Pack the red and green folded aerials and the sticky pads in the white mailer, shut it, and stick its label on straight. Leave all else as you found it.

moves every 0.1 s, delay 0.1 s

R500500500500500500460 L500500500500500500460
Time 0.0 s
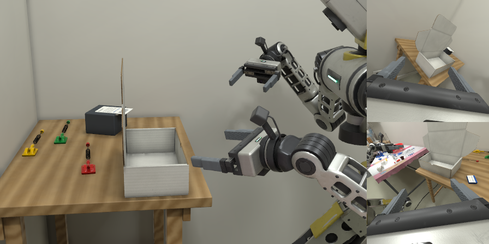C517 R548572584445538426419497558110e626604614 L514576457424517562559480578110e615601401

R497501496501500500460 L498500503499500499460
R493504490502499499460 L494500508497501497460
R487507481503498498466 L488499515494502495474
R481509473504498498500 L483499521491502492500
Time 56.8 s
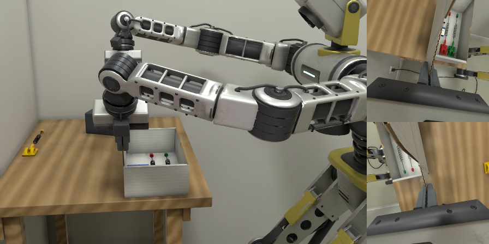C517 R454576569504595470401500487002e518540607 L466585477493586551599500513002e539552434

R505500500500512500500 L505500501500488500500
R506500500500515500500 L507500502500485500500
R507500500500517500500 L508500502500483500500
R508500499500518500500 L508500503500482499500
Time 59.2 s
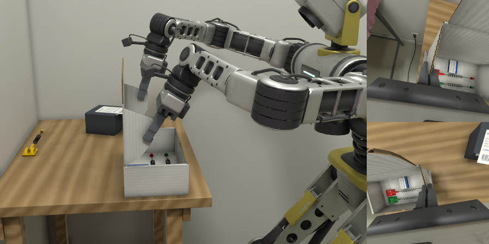C517 R467576559468595495485500599003e525536621 L477585491447585494488500599003e541545432

R514509502498502517500e514504522 L509510502498498517500
R514510502498501518500e514506521 L508511501498499517500
R513511502498500517500e513508519 L508511501497500517500
R512512502498500517500 L507512500497500517500
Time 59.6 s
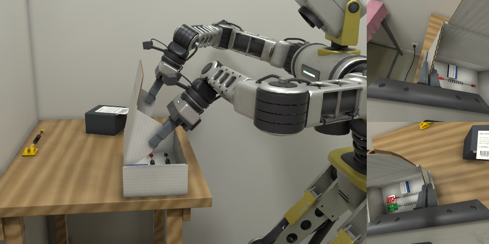C517 R472580560446584494490500600003e531538629 L481588492429569489484499599003e542549430

R510513501498500517500 L506512501498500517500
R509512501498500515500 L505512501498499516500e498512503
R507510501498500512500 L504509502498500512500e495495507
R504506501499500508500 L502506501499500508500e493478509
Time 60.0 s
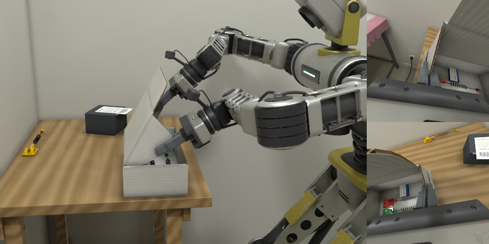C517 R477585560426567491489501599003e535544635 L484593493413548487484498599003e542555430

R502503500 L501503500e495481507
L500502500500500501500e498492503
R500500499500500500500
hold
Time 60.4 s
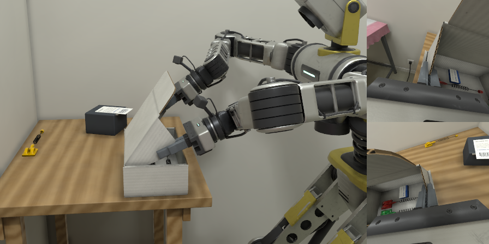C517 R478587560421561491489502599003e536546636 L484595493410542486484498599003e540548432

R500500500500500500523
hold
hold
hold
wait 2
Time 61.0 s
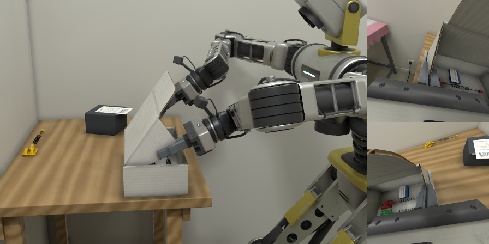C517 R479587560421561490489502599004e536546636 L484595493410541486484498599003e540548433

R501498500
R507492501
R513486502500500500540
R517479504501499499540
